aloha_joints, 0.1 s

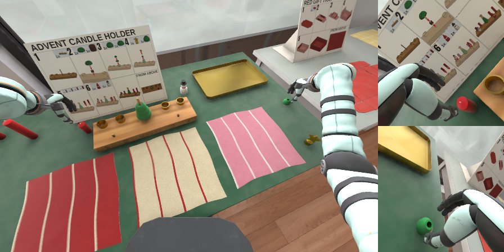R joints 52 39 11 64 51 -87 28, 672 -470 43, 0 0 -100, 97 -24 0, 47, tips 13 9 104, 18 69 105, 4 69 105. L joints 25 90 -13 116 80 -77 78, 511 419 107, 0 0 -100, -96 -28 0, 43, tips 13 -12 105, 18 -67 106, 3 -67 105. Torso joints 158. Base. Head 0 42. Camera 199 0 497, 56 0 -83, 0 -100 0
[0.430, 1.567, -0.218, 2.018, 1.394, -1.336, 1.366, 0.53, 0.013, -0.012, 0.105, 0.018, -0.067, 0.106, 0.003, -0.067, 0.105, 0.906, 0.688, 0.198, 1.113, 0.884, -1.516, 0.494, 0.58, 0.013, 0.009, 0.104, 0.018, 0.069, 0.105, 0.004, 0.069, 0.105, 0.158, 0.000, 0.000, 0.000, -0.001, 0.733]

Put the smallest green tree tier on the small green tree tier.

[0.430, 1.567, -0.218, 2.018, 1.394, -1.336, 1.366, 0.54, 0.013, -0.011, 0.105, 0.018, -0.067, 0.106, 0.004, -0.067, 0.105, 0.894, 0.680, 0.191, 1.095, 0.869, -1.473, 0.476, 0.59, 0.012, 0.009, 0.104, 0.018, 0.070, 0.105, 0.004, 0.069, 0.105, 0.158, 0.000, 0.000, 0.000, 0.000, 0.733]
